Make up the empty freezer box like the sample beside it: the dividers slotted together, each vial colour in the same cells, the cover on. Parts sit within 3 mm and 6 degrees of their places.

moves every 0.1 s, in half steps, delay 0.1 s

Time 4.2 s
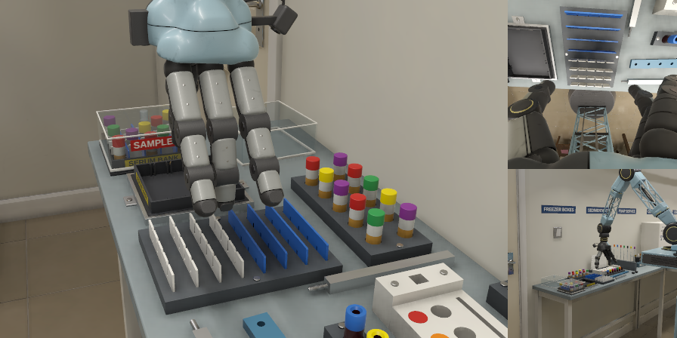C524 R485558389500600500535500406136t500420676i530622660m500579678r470622660e423392380

hold
R504510502
R510522506499500498500
R519544510
R526560513
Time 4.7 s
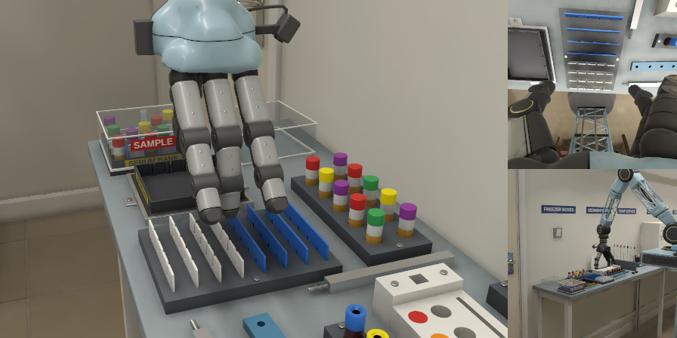C524 R487562390500600500535500406136t500420676i530622660m500579678r470622660e425394381

R523566512499500498500
R516562507499500498500
R506554503
R503546501
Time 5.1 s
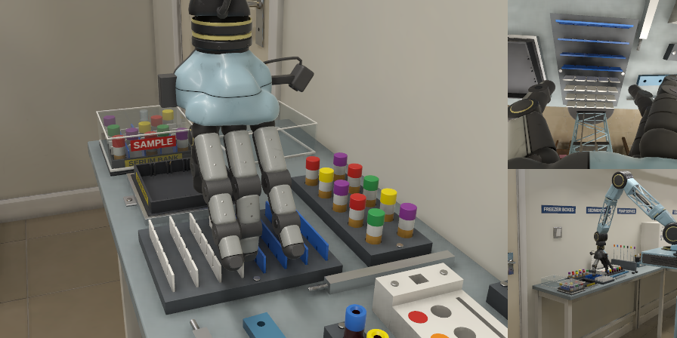C524 R491576392500600499535499406136t500420676i530622660m500579678r470622660e435404386

R500534500
R498522501
R500510500
hold
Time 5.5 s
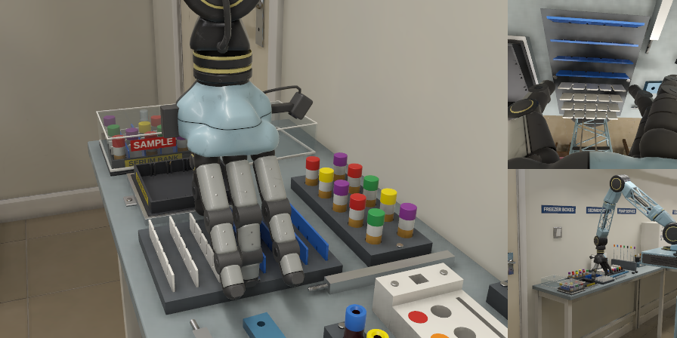C524 R491583393501600499535499407136t500420676i530622660m500579678r470622660e440410388

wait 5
Rt500503500i500503497m500498500r500503497
Rt500507500m500494500
R502500499t500510500m500491500
Rt500506500m500499500
